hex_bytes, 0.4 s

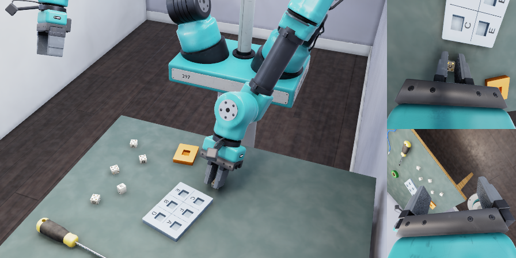R -388 529 1042, -12 86 -49, -55 36 75, 94. L 52 750 773, -25 90 -35, -82 0 58, 17. Camera 778, 0 61 80, 100 0 0

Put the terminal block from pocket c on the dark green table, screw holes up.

8007FF8008008008000008018007FC800800800A98
